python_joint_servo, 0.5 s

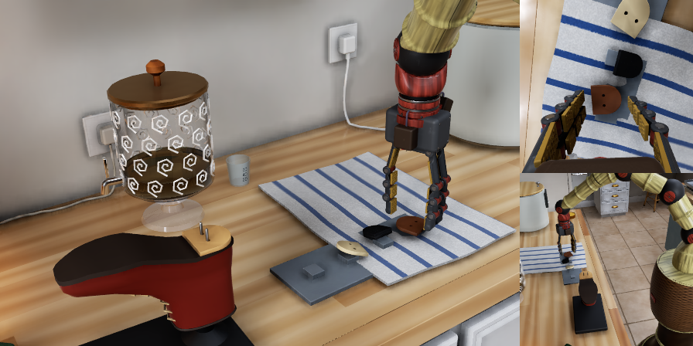R joints 34 37 21 71 0 50 -140, 606 -394 51, 0 0 -100, 96 27 0, 66. Torso joints 284. Camera -60 331 589, 76 -48 -43, -55 -83 -5
arm.servo_j([0.601, 0.638, 0.375, 1.246, -0.001, 0.874, -2.443])
arm.gripper.move(0.066)
torso.move(0.284)

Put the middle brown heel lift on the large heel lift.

arm.servo_j([0.600, 0.652, 0.383, 1.244, 0.000, 0.854, -2.443])
arm.gripper.move(0.035)
